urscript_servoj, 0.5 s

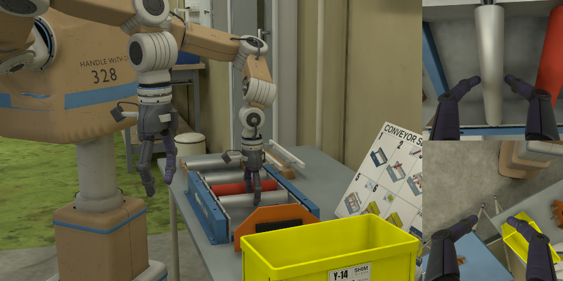R joints 122 37 -124 107 -70 20 62, 387 -294 295, 0 0 -100, -9 100 0, 50, tips 0 -34 146, 0 33 146. L joints 72 41 -105 101 -65 -19 98, 323 284 61, 0 0 -100, -63 77 0, 42, tips 0 29 146, 0 -29 146. Torso joints 621. Base. Camera 915 -1106 613, -45 86 -24, 89 45 -3
servoj([2.1316, 0.6404, -2.1569, 1.8684, -1.2179, 0.3501, 1.0754]) # right
rq_move(154) # right
set_thumb([0.000, -0.034, 0.146]) # right
set_index([0.000, 0.033, 0.146]) # right
servoj([1.2508, 0.7113, -1.8380, 1.7705, -1.1395, -0.3356, 1.7074]) # left
rq_move(171) # left
set_thumb([0.000, 0.029, 0.146]) # left
set_index([0.000, -0.029, 0.146]) # left
set_torso([0.621])
set_base([0.000, 0.000, 0.0000])

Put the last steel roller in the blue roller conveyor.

servoj([2.1327, 0.6412, -2.1565, 1.8699, -1.2184, 0.3503, 1.0761]) # right
rq_move(153) # right
servoj([1.3483, 1.0372, -1.8203, 2.1250, -1.2422, -0.3328, 1.7345]) # left
rq_move(167) # left
set_thumb([0.000, 0.030, 0.146]) # left
